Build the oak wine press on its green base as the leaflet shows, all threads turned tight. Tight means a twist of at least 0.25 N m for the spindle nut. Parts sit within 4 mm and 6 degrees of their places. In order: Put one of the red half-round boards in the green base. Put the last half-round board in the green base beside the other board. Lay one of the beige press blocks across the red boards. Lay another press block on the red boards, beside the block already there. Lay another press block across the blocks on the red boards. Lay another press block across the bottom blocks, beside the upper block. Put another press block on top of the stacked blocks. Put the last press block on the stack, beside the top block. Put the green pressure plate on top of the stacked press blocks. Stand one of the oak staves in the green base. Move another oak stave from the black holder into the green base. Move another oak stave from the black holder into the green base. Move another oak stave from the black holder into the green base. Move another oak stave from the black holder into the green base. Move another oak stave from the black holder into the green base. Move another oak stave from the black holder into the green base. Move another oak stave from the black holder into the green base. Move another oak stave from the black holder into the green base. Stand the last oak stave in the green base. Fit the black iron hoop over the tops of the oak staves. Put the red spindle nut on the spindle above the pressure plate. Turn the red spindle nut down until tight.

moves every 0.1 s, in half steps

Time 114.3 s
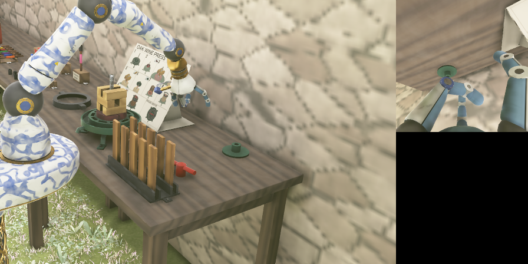C522 R506649667528592528527465590100t500528600i563536646m437537647e430554605

R608538491525546494500t500501502
R608540491525546494500
R607542493527544493500
R605544494530542495500t500499498
R602548491530540495500t500499497
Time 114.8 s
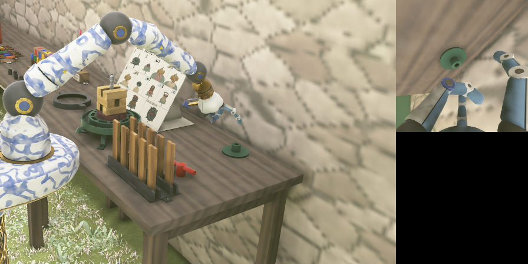C522 R536660665543583535557445561100t500528600i563536646m437537647e445568607

R592550492526534496500
R564544497516520497500
R537536499
R515520500
Rt500500501
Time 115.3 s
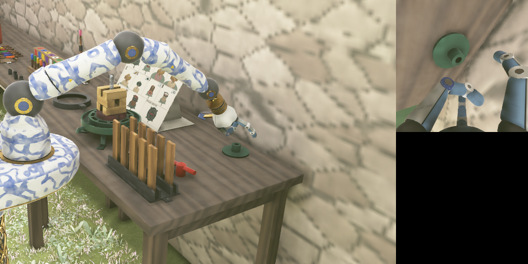C522 R548669664549579537563439548100t500527599i563536646m437537647e454582607

hold
Rt500500501
Rt500500501
Rt500501502
R499504503
R499512503502500499500
R497526505t500499498
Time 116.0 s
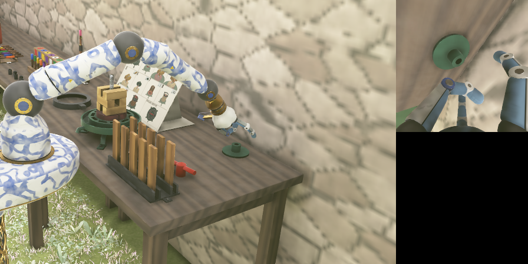C522 R548671664549579537563438548100t500528602i563536646m437537647e454582607

R495544506t500499497
R495552506
R497550503
R498538501
R500522500
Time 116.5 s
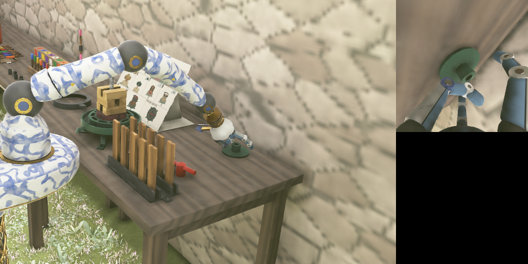C522 R547683665549579537563438547100t500527599i563536646m437537647e457589608

R500510500t500500501
hold
Rt500500501
Rt500500502
hold
Rt500501502i485492502m513493501
Ri478488503m522487503
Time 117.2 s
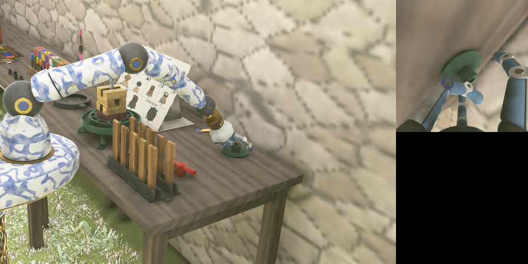C522 R547684665549579537563438547095t500528602i560535647m440535647e457590608

Rt500500498i478488502m522487502
Rt500499497i479488500m521488500
Ri481489498m520489498
Ri483490498m518490498
Ri487492498m513492498
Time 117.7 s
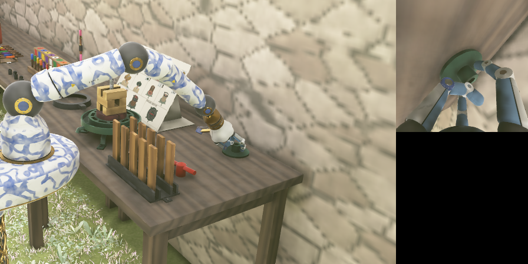C522 R547684665549579537563438547045t500527599i528516648m472516648e457590608

Rm508495499
Rm508495498
Rt500500501i495497499m511494497
Ri493496498m514493495
Rt500501501i490496497m516492494
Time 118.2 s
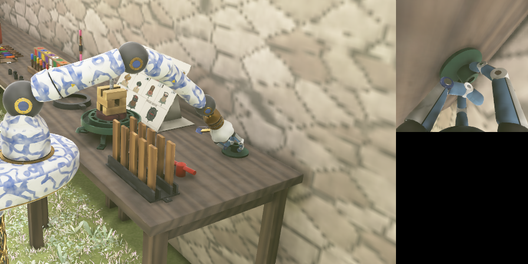C522 R547684665549578538563438547036t500527600i523511647m478511647e457590608

Rt500501501i487496496m517493493
R500498500t500501502i484497495m518494492
R500492500i480497494m518496492
R500474500
R500448500
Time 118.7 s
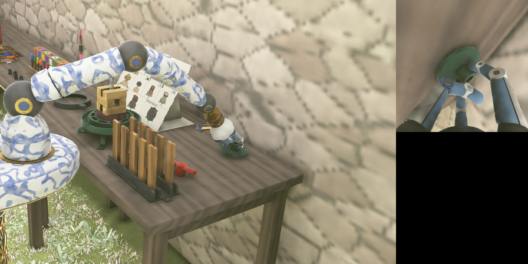C522 R547681665549579537563438547035t500529602i522509648m479508647e457589608

R485422500
R459404504500496500500
R433402508498488501500
R416410512495480504500
R406420513493476504500
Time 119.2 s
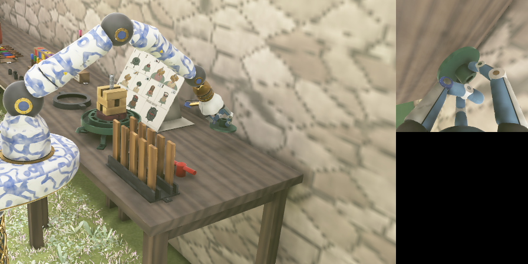C522 R532657668544580540558440555035t500529602i522509648m479507647e446569605

R399424513493474504500
R397428514495470506500
R397432514495470506500
R395434514497470505500
R392434515497468505500
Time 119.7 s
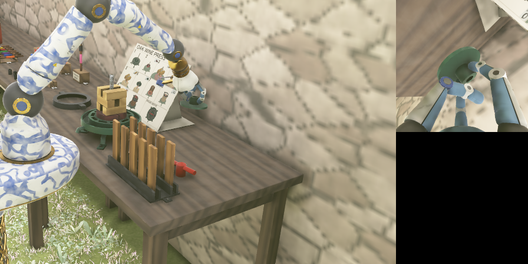C522 R503639672530583547543445571035t500529602i522509648m479507647e430552597

R394438515499468503500
R394440515499468503500
R392444515501466504500
R390446516503466503500
R389450514503466503500
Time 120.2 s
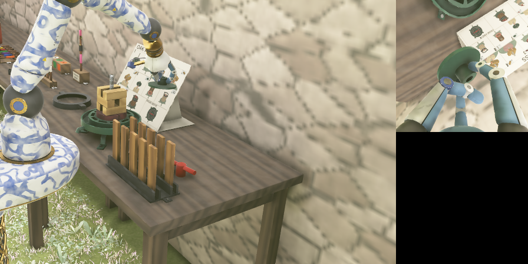C522 R473625676514584553521445581035t500529602i522510648m479507647e413542590

R387456515504466501500
R387462515506464500500
R383468516507464502500
R386478517507466502500
R390490516509468501500
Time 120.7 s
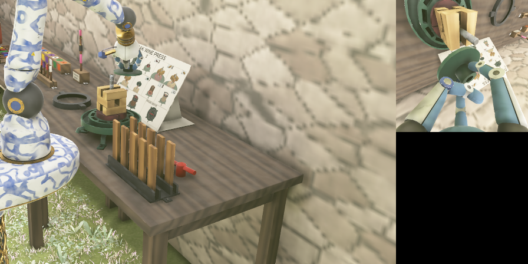C522 R442618681496581559495441581035t500529602i522510648m479507647e394536589

R409502510509476501500
R439510507504488501500
R468510504
R488504502
hold
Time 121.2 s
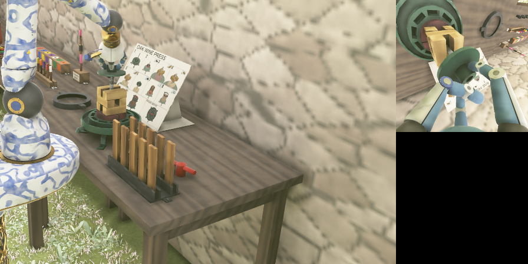C522 R430620682492579560489439578035t500529602i522509648m479507646e386536589

hold
R501500504509498501500
R501504508515496502500
R502508506511498503500
R500510500
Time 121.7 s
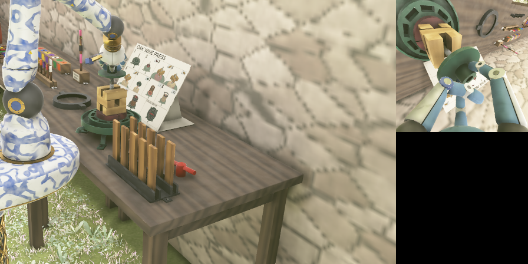C522 R430622684489575566489433574035t500529602i522509648m479507646e388536589

R499510498
R497508499
hold
hold
hold
R502504499
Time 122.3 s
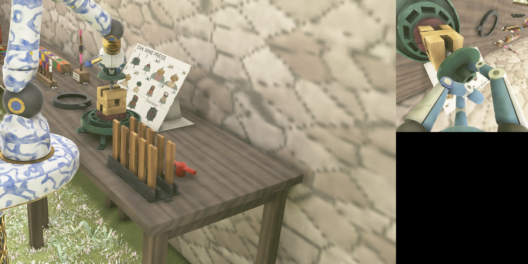C522 R430623684489575566489433574035t500529602i522509648m479507646e390536589

R502514499
R499526498
R499536498
R499538498
R499536498
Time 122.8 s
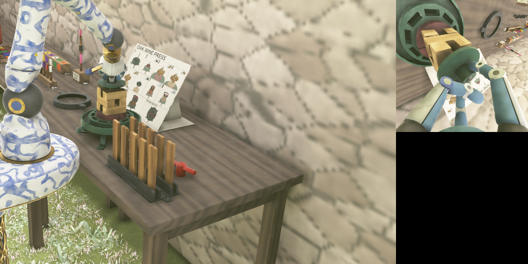C522 R430632684489575566489433574035t500529602i522509648m479507646e398537589

R499522498
R499508498
hold
R499498498
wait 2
Ri510506500m490506500
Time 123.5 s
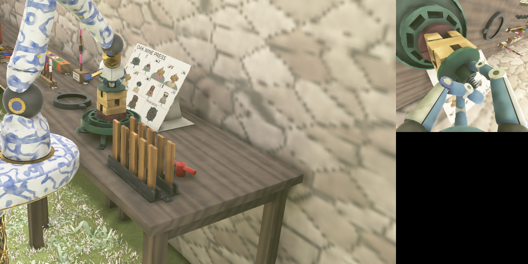C522 R430635684489575566489433574035t500529602i522509648m479507646e401538589

Ri513508500m488507499
Ri513507500
R500502500i514508499m487509500
Ri507506499m491508501
Ri502504499m495506501
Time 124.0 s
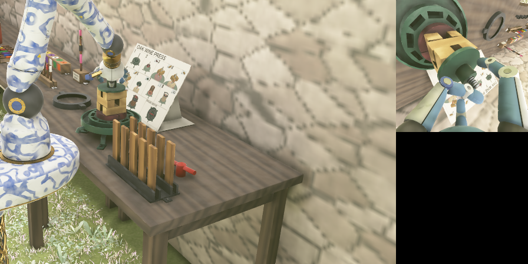C522 R430635684489574566489433574060t500529602i539520647m463518646e401538589

hold
Rm501502500
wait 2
R500488500
R500474500
R501454496499500498500
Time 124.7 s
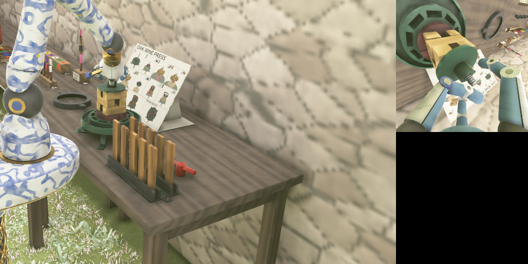C522 R430633683489574566489433574061t500529602i538521647m463522646e398537589

R503436491
R505430482
R508438472
R508460472
R507482477
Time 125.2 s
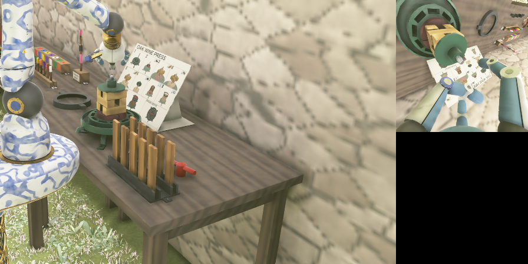C522 R431617678490575566488434574061t500529602i538521647m463522646e381536589

R505496488
R501500496
hold
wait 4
R500502500
hold
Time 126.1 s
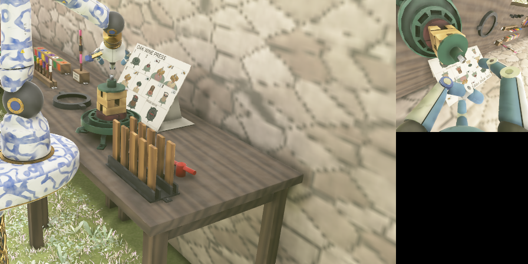C522 R431617676490575566488433574061t500529602i538521647m463522646e380536589

hold
hold
hold
R503498489495506504500t500473531i489494499m510494500
R507498470488512508500t500441543i490495499m509495500e480502509
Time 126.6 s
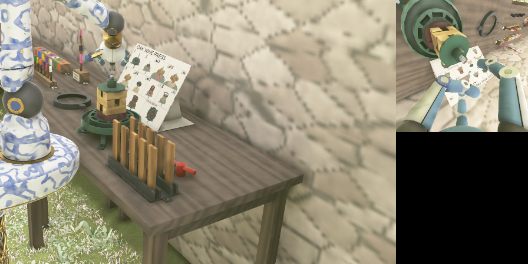C522 R432617674490576564492435576046t500516621i533519647m467519647e379536589

R514506445480522515500t500444536i492496500
R518520425469534520500t500465515
R521528414462540520500t500487503
R523534407460544519500t500496501
R522536405459548517500
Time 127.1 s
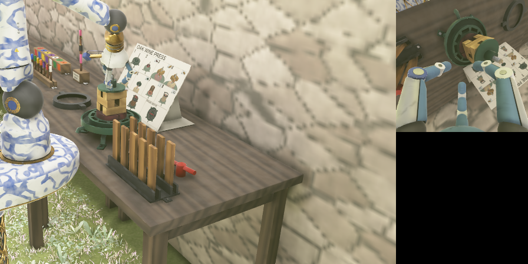C522 R437624652494591541530462588050t500468646i528516647m471517647e374536592

R523538407461548515500e497502516
R523540407461550510500
R523542407463550508500
R521542414463548503500
R520544423465546501500
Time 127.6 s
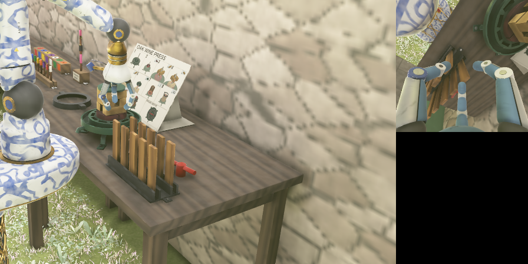C522 R443635626498599510570494571050t500467647i528516647m471517647e376537594

R513538448475534500500
R508528472484522497500
R503516489491512497500
hold
hold
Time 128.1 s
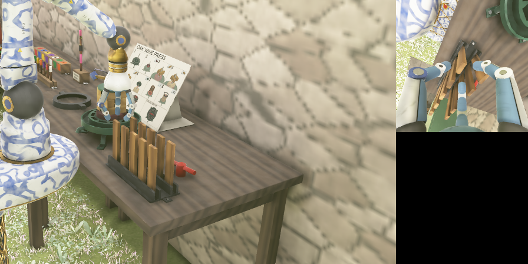C522 R445641620500600500580500560050t500467647i528516647m471517647e380536593

hold
R502508499t500506500i495497500m505497500
R503518501501498502500t500511500i490494500m509494500
R503530501t500512500i489494500m510494500
R503536501t500512500i489493500m510494500
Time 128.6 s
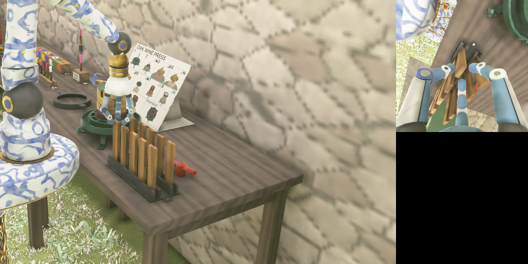C522 R445646621499600500579500561028t500479647i519511647m480511647e386536590

R501528502t500511500i490494500m511494500
R500516500t500505498i493496497m506497497
Rt500514492i481489488m518489489
Rt500525483i471482474m528482476
Rt500531478i469479470m530480472
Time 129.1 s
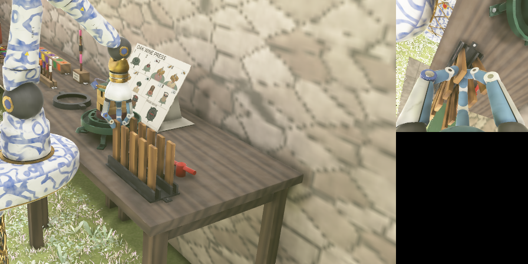C522 R445649621499600500579500561006t500485645i505507642m494507642e391536586

R500498500t500531478i476479476m524480477
R500488500i473479472m527480473
R500476500t500530479
R500458500498500501500e449500539
R500446500
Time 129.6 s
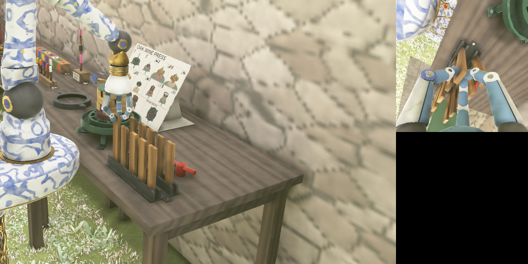C522 R445642621500600500579501561006t500486645i504507642m494507642e384536591

R500454500
R500470500
R502486499
R500496500500500500500
hold
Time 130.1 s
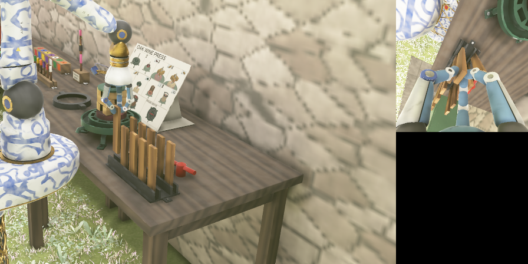C522 R445636621499600500579501561006t500486645i504507642m494507642e378537596

Ri473479472
R500496500
R503482501
R505462503
R513430507
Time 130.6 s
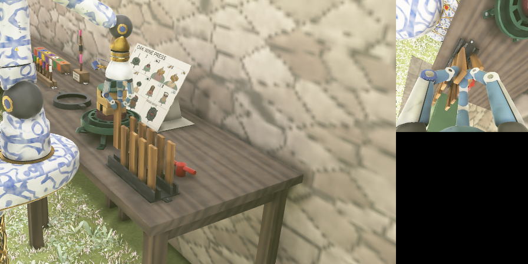C522 R446630621500600500579501561006t500486645i504507642m494507642e376537597

R523402514
R531388518e506500500
R538386520500500500500e523496493
R538386521
R536396520
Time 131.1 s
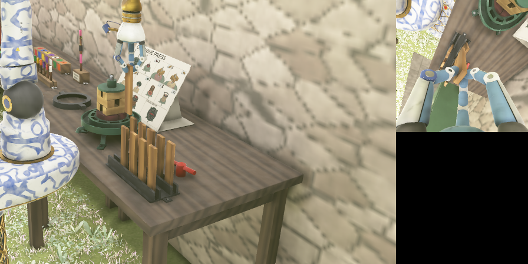C522 R455600626500600500579500561006t500486645i504507642m494507642e379536596

R525420513
R513450507
R503476503
hold
hold
hold
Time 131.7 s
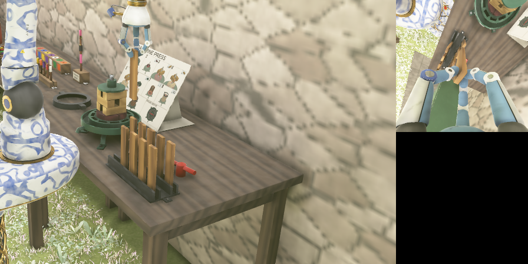C522 R457590628500600500579500561006t500486645i504507642m494507642e385536591

R500498500
hold
R500498500502500499500
R499496498e495500497
Re499500492
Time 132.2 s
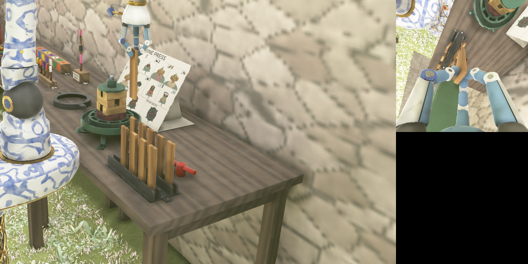C522 R457590628500600501579499561006t500486645i504507642m494507642e385536590

R499496498499500498500e501500489
R500494500e501500489
R498496501502500499500e501500491
Re501500491
hold
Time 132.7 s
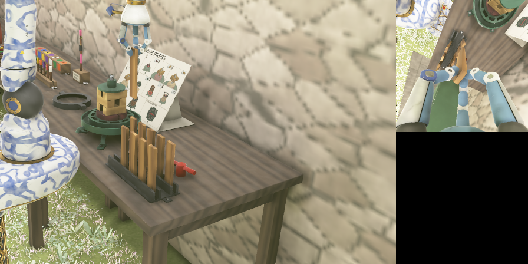C522 R457589628501600502579498561006t500486645i504507642m494507642e385536588

Re508500491
R502502499
R503504501498498501500
R503504501
R501504502498500501500
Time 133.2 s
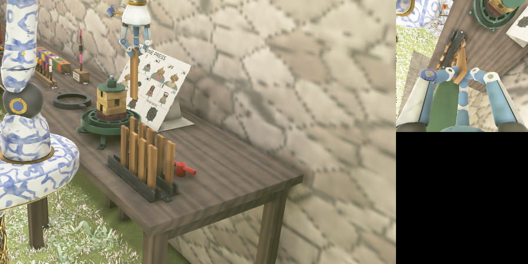C522 R457590628501600501579499561006t500486645i504507642m494507642e387536587

hold
R501502502
R501502502
Re508498493
Re506498494
